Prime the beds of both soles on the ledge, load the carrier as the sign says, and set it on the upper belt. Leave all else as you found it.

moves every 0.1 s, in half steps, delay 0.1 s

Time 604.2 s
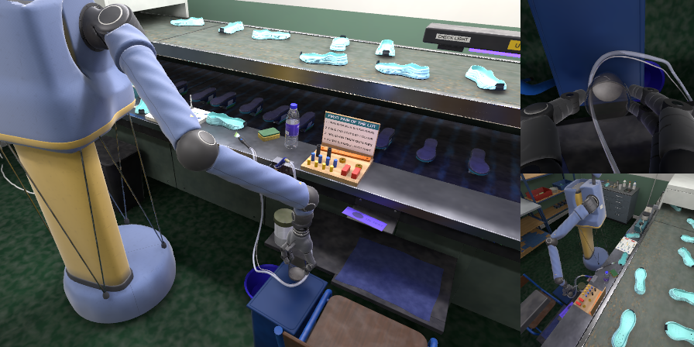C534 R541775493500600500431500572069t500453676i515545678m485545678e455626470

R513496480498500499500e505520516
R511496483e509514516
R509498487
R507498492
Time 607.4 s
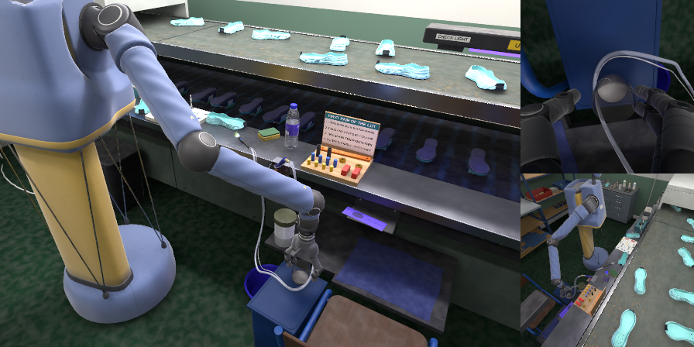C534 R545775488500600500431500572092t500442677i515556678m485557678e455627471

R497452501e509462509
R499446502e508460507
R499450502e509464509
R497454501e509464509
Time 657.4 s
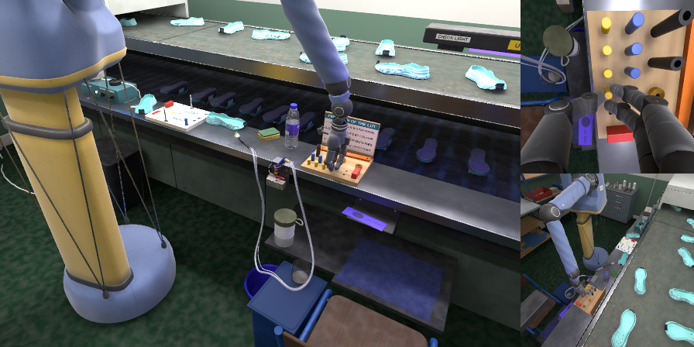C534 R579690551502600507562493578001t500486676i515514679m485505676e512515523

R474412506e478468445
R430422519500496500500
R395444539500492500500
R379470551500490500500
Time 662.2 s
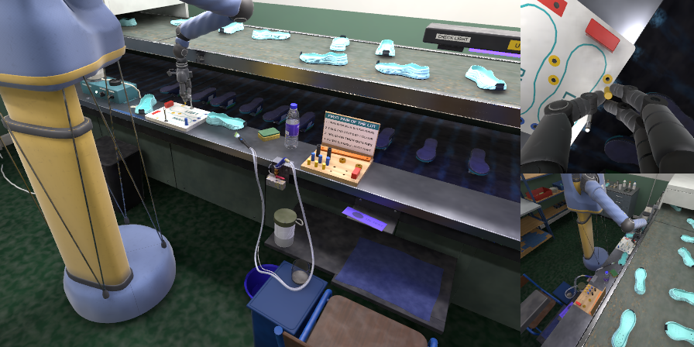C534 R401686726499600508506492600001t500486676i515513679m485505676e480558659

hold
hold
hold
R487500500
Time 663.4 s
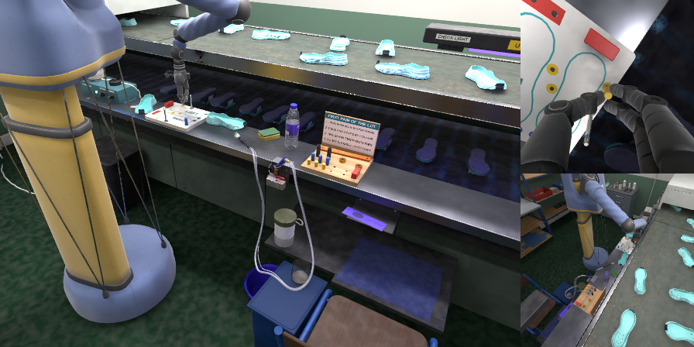C534 R397688726499600508506492600001t500486676i515513679m485505676e477560661

hold
hold
hold
R500496500
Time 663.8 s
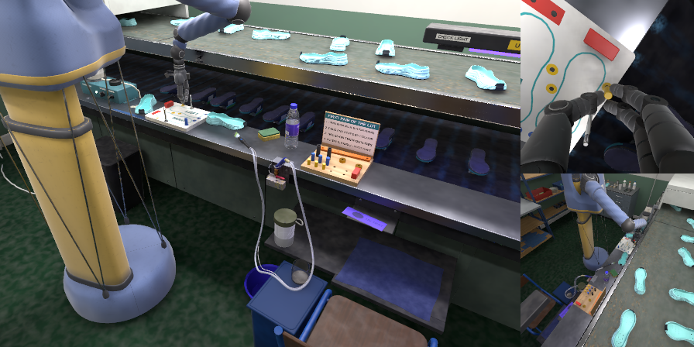C534 R397688726499600508506492600001t500486676i515513679m485505676e477560661

hold
R498498499
R496500498
R496500498
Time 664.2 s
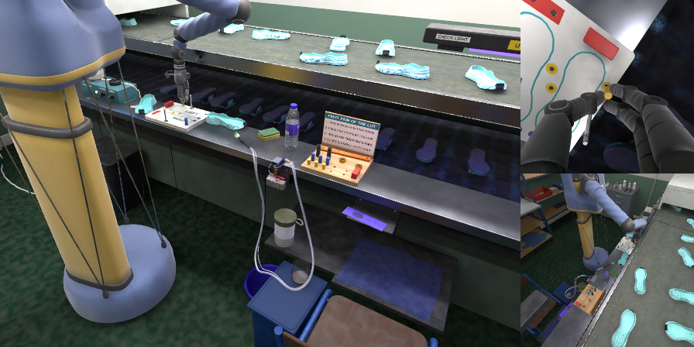C534 R397688726499600508506492600001t500486676i515513679m485505676e477560661

R498502499
R498502499
R498502499
R498500499
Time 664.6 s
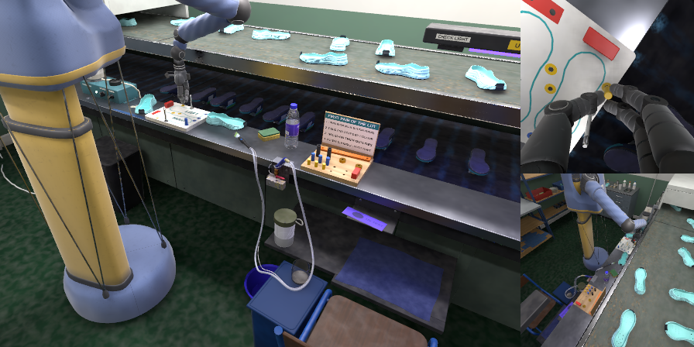C534 R397689726499600508506492600001t500486676i515513679m485505676e477561661

R498502499
R498504499
R498506499
R498506499
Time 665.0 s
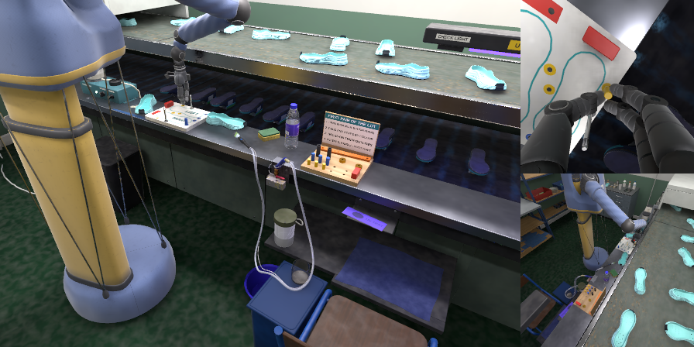C534 R397690726499600508506492600001t500486676i515513679m485505676e477561661

R498506499
R498506499
R498504499
hold
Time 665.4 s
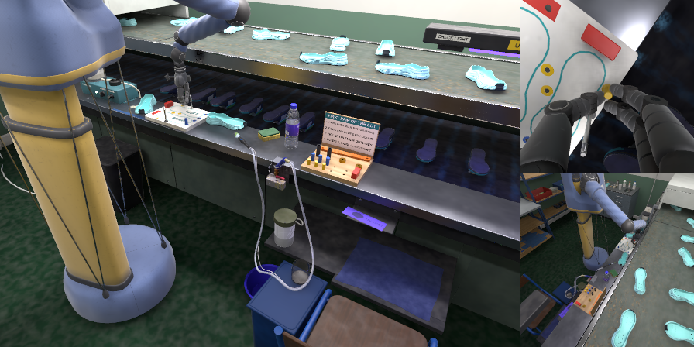C534 R397692726499600508506492600001t500486676i515513679m485505676e477562661

R498498499
hold
hold
hold
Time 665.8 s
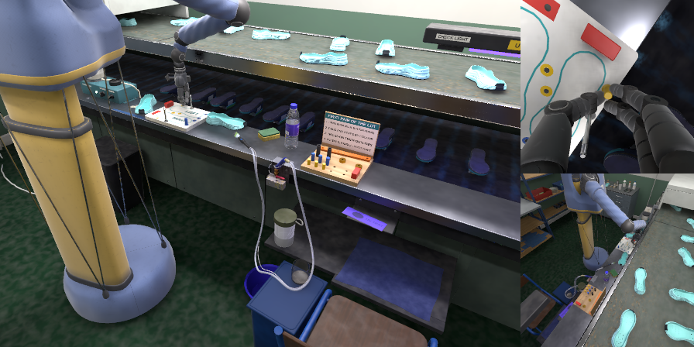C534 R397692726499600508506492600001t500486676i515513678m485505676e476563660

hold
hold
Rt500505499i500490496
Rt500502499i500496498
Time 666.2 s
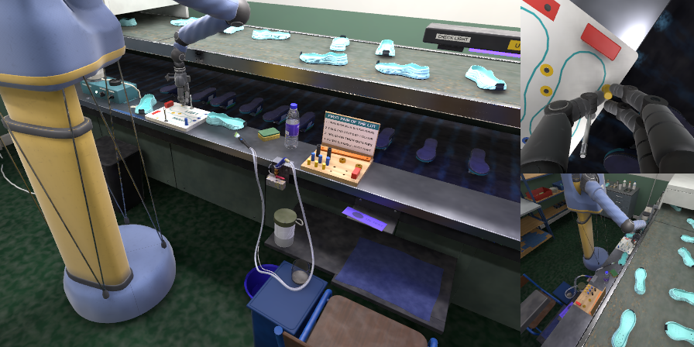C534 R397692726499600508506492600001t500486676i515513678m485505676e476563660

Rt500499500i500501500m500501500
Rt500498500i500502500m500502500
Rt500497500i500503500m500504500
Rt500496500i500504500m500505500
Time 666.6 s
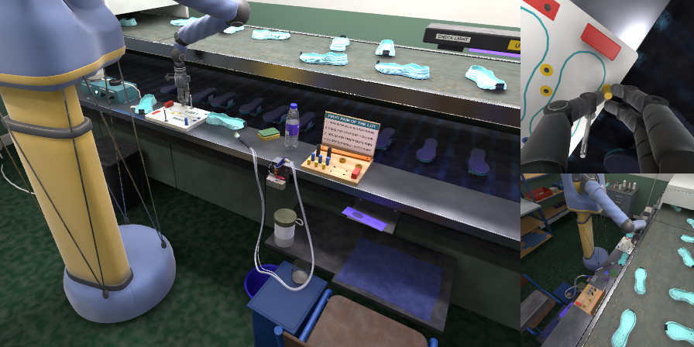C534 R397692726499600508506492600004t500484677i515515679m485506676e476563660

Rt500493500i500507500m500511502
R496496498t500496500i500505500m500511502
Rm500509502
Rm500505501
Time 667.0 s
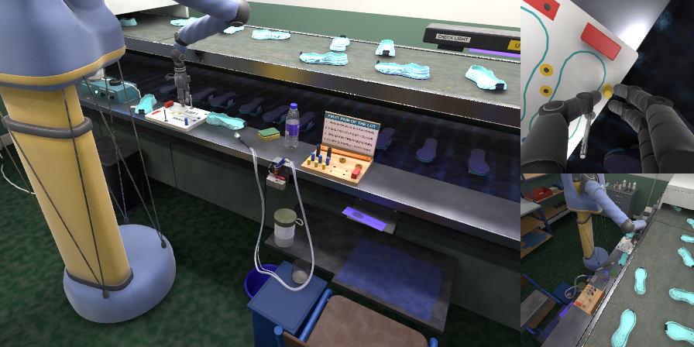C534 R397692726499600508506492600017t500478677i515520679m485515677e476563660

hold
R498488499i500500499m500502500
R498474499
R498448499
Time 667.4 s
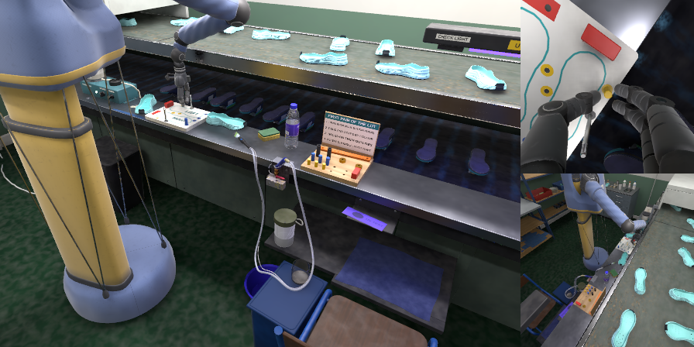C534 R397692726499600508506492600020t500478677i515521678m485520678e477562660

R499422497500498500500
R515406485500494500500e533446490
R535408464498490499500e549440472
R563436443498484499500e566452440
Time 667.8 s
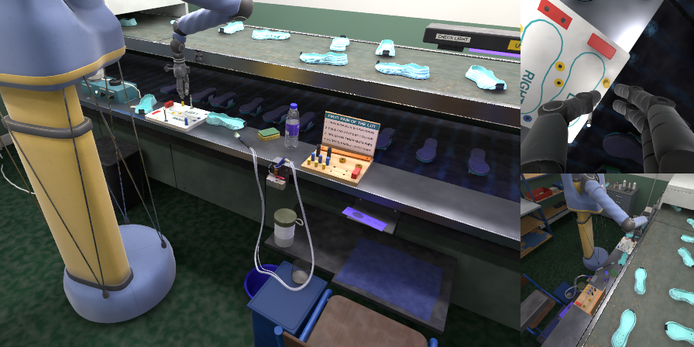C534 R398678725499600508504492600021t500478677i515521678m485521678e481555659

R585472423497476501500e575470411
R596496411497474501500e578478394
R596500411500474500500e573476390
R596502411500474500500
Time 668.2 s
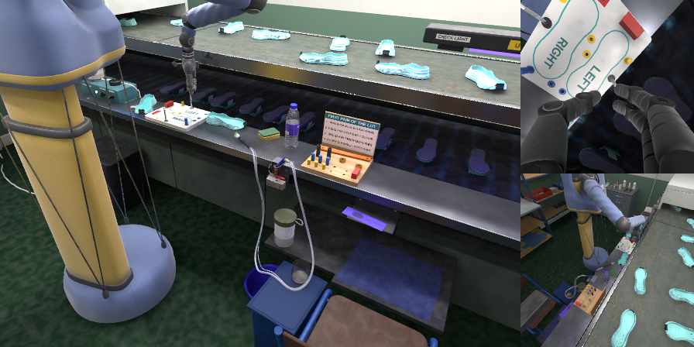C534 R414669711497600507489492599021t500478677i515521678m485521678e496547643

R594500414498472499500
R595500413498472499500
R595498413500474500500e550466379
R598500412500474500500
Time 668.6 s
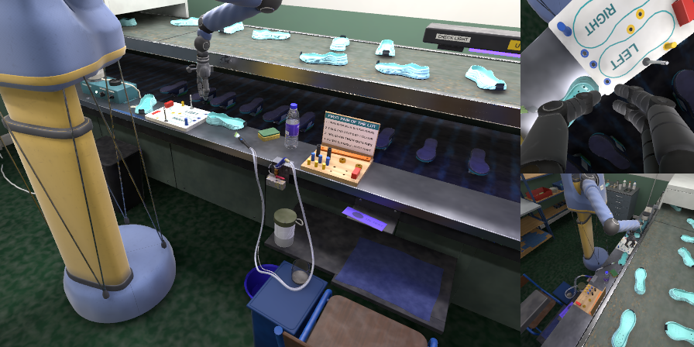C534 R435670692496600507469493595021t500478677i515521678m485521678e509542618

R596498415500474500500
R595500413498474499500
R595498413498474499500
R588500409500474500500
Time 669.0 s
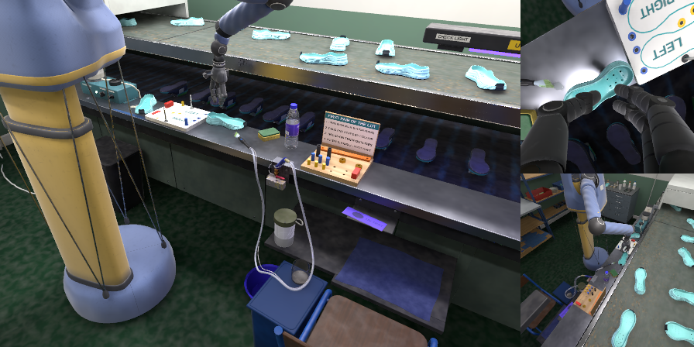C534 R456670673495600506452493587021t500478677i515521678m485521678e517535592

R583500402500472500500e512462381
R572500393500472500500
R560500389500472500500
R550502379500474500500
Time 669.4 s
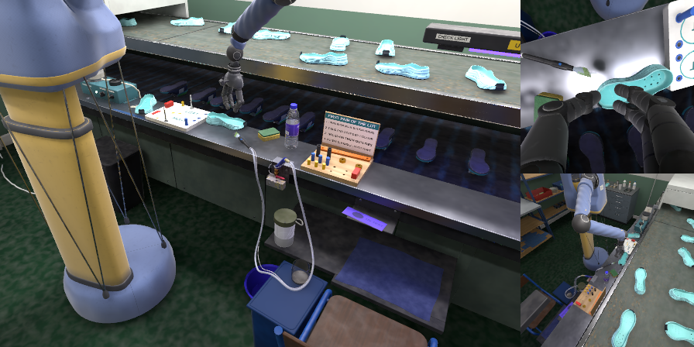C534 R474671653494600505435492576021t500478677i515521678m485521678e519528567

R546502377501474498500
R551502380499474497500
R557502386498472499500
R566502390500472500500
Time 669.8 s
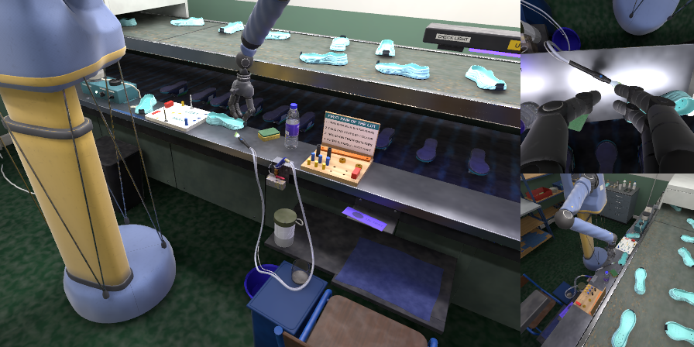C534 R484672627493600503422493562021t500478677i515521678m485521678e517521542

R575502395500474500500
R585502405500474500500
R594502414500472500500
R602502421501472498500e485482453
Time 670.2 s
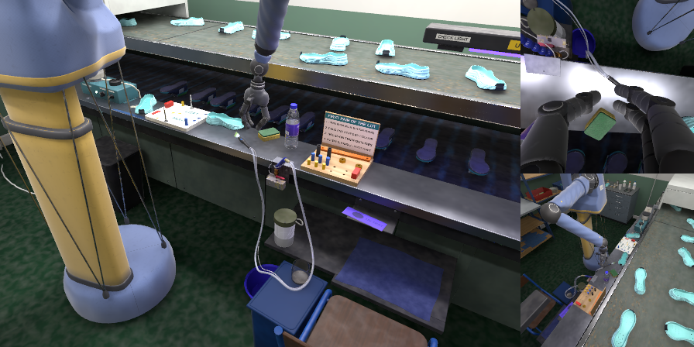C534 R500673605492600502411492545021t500478677i515521678m485521678e512513524

R606502426499474497500e486490463
R607502433499474497500
R610504435499474497500
R615504447501472498500
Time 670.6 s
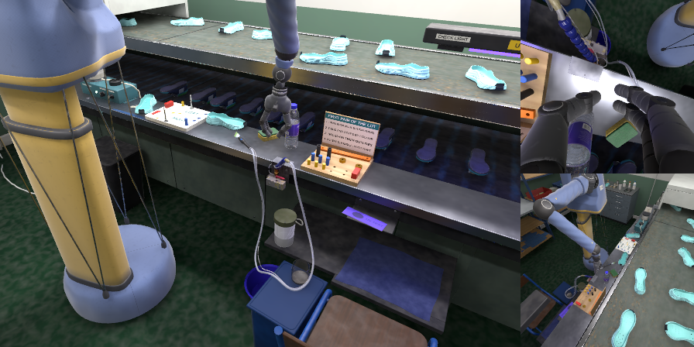C534 R523674589492600500404493526021t500478677i515521678m485521678e508510515

R619504460501472498500
R617506473499474497500
R609508484499478497500
R585514489499482497500
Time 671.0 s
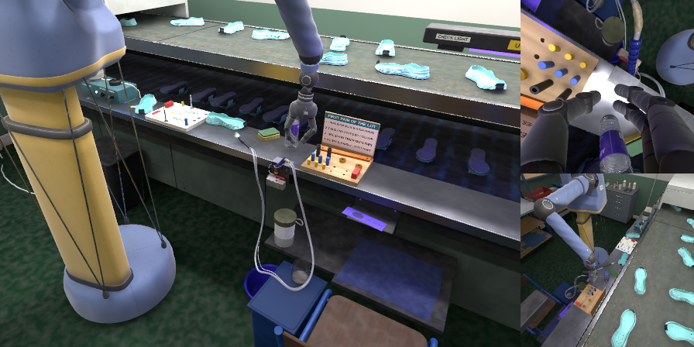C534 R548675579492600499401492507021t500478677i515521678m485521678e510510518

R560520494499486497500
R533522498499492497500
R510520499
R499510497
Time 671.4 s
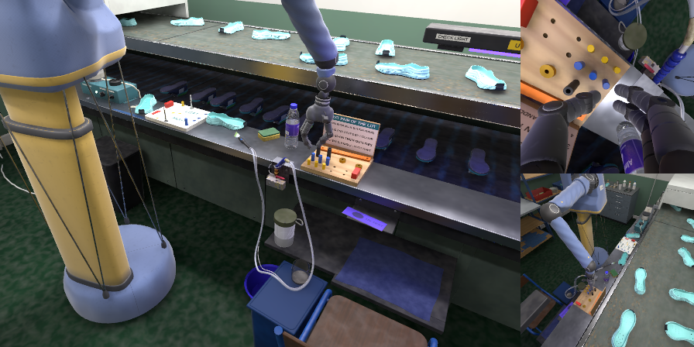C534 R563680577492600498400492496021t500478677i515521678m485521678e513514526

hold
hold
hold
R497498501
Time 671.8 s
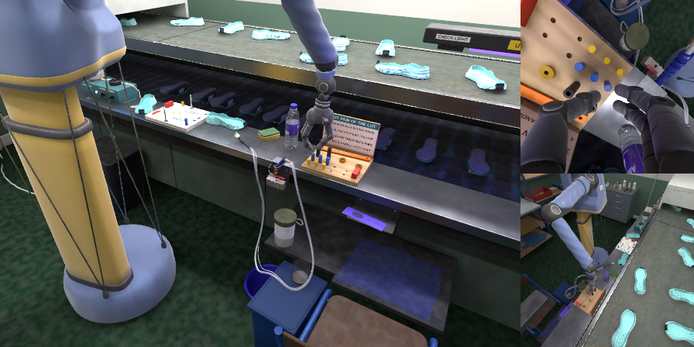C534 R563681577493600498400493496021t500478677i515521678m485521678e513515527

hold
R497500501
R497498501
hold
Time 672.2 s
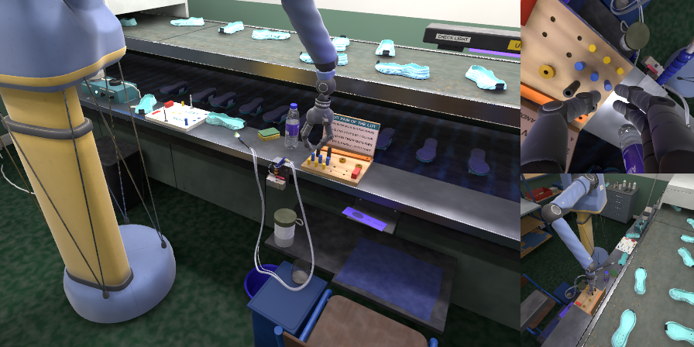C534 R563682577493600498400493496021t500478677i515521678m485521678e513515527

hold
hold
R496506498
R496518498
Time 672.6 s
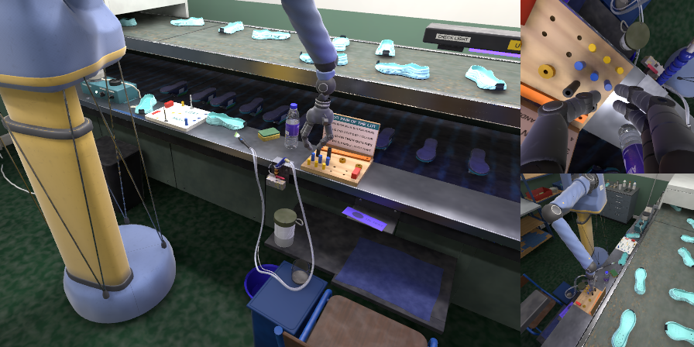C534 R563682578493600498400493496021t500478677i515521678m485521678e513515527

R496528500
R496532500
R496526500500500500500
R496514498
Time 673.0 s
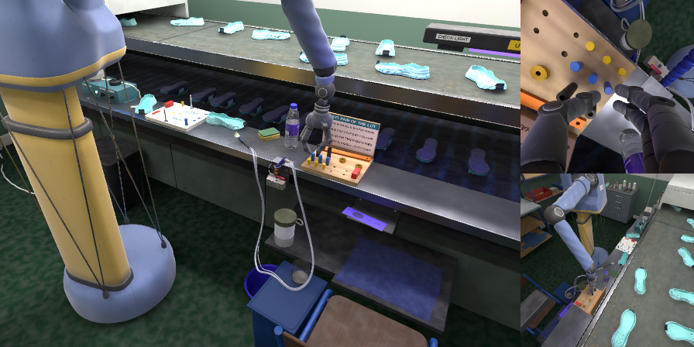C534 R563688578493600498400493496021t500478677i515521678m485521678e514518531

R497504496
hold
hold
hold
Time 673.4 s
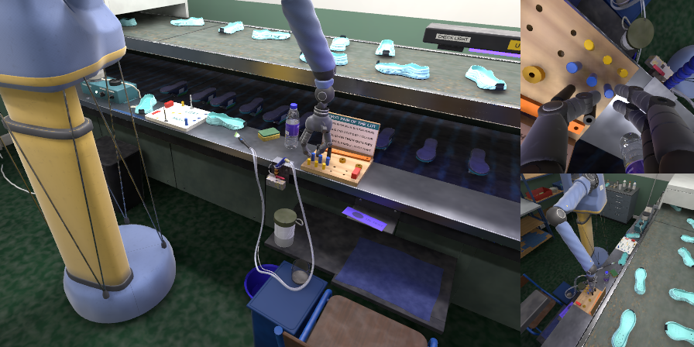C534 R563690577493600498400493496021t500478677i515521678m485521678e515519533

hold
hold
hold
hold
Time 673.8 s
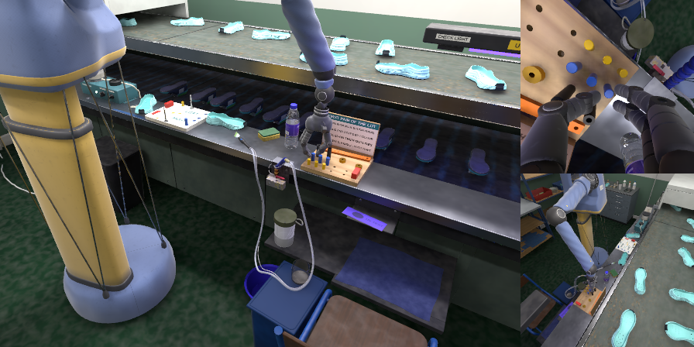C534 R563690578493600498400493496021t500478677i515521678m485521678e515519533

R496496498
R497494496
hold
hold
